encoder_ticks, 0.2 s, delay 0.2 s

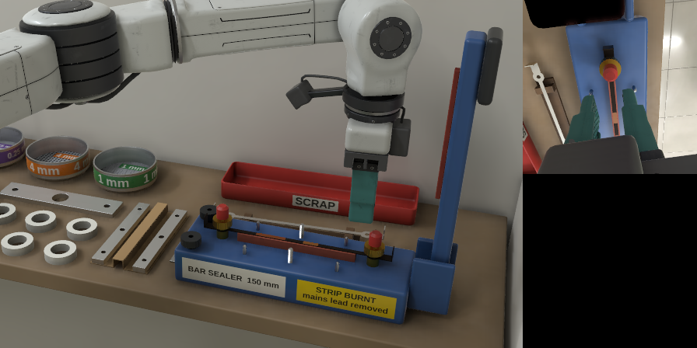R joints 17 89 85 56 -87 -94 22, 743 -468 131, -1 0 -100, -100 9 1, 26. Torso joints 296. Camera -92 -416 618, 88 8 -48, 10 -99 3
2245,3062,3010,2683,1063,979,2302,26,296

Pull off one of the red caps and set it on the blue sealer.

2283,3032,3018,2641,1090,1007,2364,26,296
